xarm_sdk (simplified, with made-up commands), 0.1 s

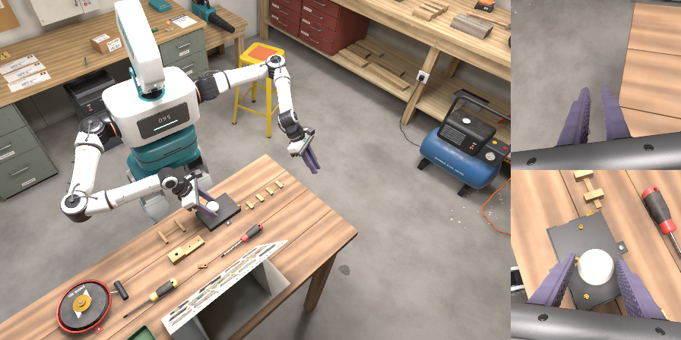R 432 20 941, 21 48 -85, 91 -40 -1, 62. L 531 467 981, 52 25 -82, 43 -90 0, 18. Base. Camera 1171 -279 2103, -53 36 -77, 56 83 0
right.set_servo_cartesian([431.6, 20.0, 940.7, -179.6, -31.4, 66.0])
right.set_gripper_position(413)
left.set_servo_cartesian([530.7, 466.7, 981.2, -180.0, -35.1, 25.4])
left.set_gripper_position(119)
base.move(0.0, 0.0, 0.0)

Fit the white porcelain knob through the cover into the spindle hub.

right.set_servo_cartesian([431.6, 20.0, 976.7, -179.6, -31.4, 66.0])
left.set_servo_cartesian([530.6, 466.9, 981.4, -180.0, -35.1, 25.4])
